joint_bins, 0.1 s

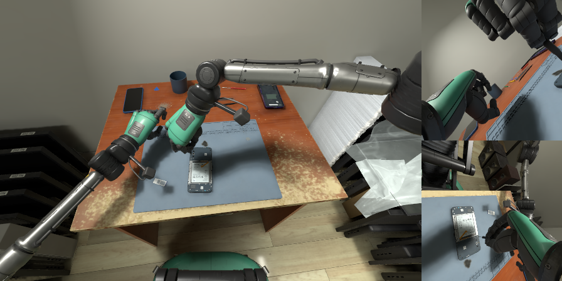R joints 96 22 -99 93 110 -61 -74, 436 61 849, 25 0 -97, -67 72 -17, 0, tips 15 36 125, 21 47 122, 4 52 123, -9 33 67, -19 34 62. L joints 4 39 -20 110 -20 -3 45, 555 162 822, 74 -24 -63, -53 37 -76, 11, tips 17 -29 106, 18 -65 108, 7 -44 74, -10 -40 66, -21 -39 60. Torso joints 217. Base. Head 0 44. Camera 148 0 1258, 60 0 -80, 0 -100 0

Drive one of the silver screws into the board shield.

126 121 131 116 133 109 94 0 128 128 128 128 128 128 128 128 128 128 128 128 128 128 128 128 128 128 128 128 128 128 30 128 128 128 128 128 128 128 128 128 128 128 128 128 128 128 128 128 128 128 128 128
